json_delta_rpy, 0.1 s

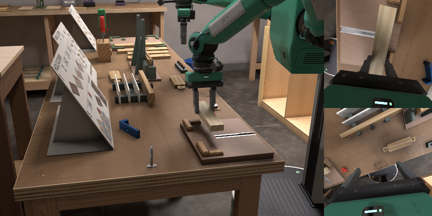R 534 -1 236, 0 0 -100, 0 -100 0, 110. L 475 396 81, -4 16 -99, 98 20 0, 39. Base. Camera 578 1480 503, 3 -93 -36, -100 -3 -1

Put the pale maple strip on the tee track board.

{"left": {"position": {"x": 1.6, "y": 6.1, "z": -2.4}, "rotation": {"roll": -0.1, "pitch": 0.0, "yaw": 0.5}, "grip": 0.25}}
